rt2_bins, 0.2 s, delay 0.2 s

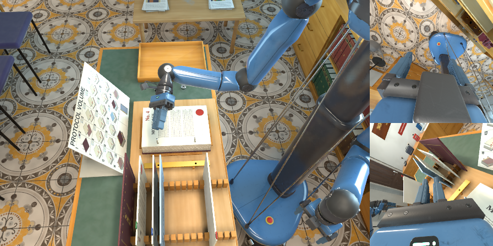R 554 -266 234, 57 76 -31, 48 -61 -63, 15. L 269 281 167, 0 0 -100, 0 -100 0, 94. Base. Camera 743 282 1105, -27 -49 -83, -88 48 1

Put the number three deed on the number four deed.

0 147 150 138 107 119 147 216 128 128 128 128 128 128 0 128 128 128
